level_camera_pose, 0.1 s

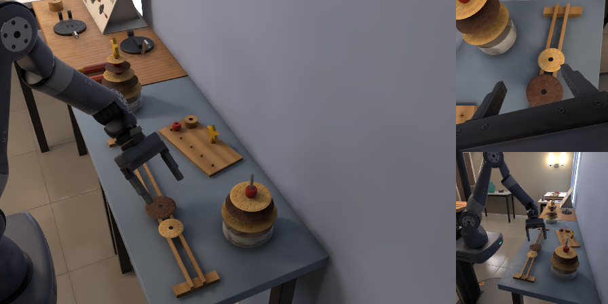R -130 775 775, 56 70 -44, -62 1 -79, 90. Base. Camera 1745, 2 65 76, 100 -3 0
R468694444556570456438501421090 B500500500

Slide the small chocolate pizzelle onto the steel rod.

R464699443555571455436501423090
